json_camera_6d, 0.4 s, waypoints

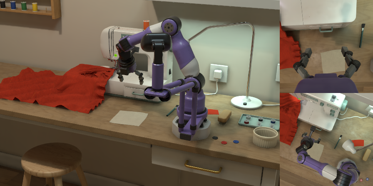R -35 -48 1858, 16 68 71, 93 15 -35, 82. Camera 777, 0 -93 -37
{"arm": {"position": [-0.035, -0.048, 1.858], "rotation": [0.344, -0.717, 0.607, 0.925, 0.149, -0.349], "gripper": 0.082}}

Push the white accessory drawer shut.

{"done": true}
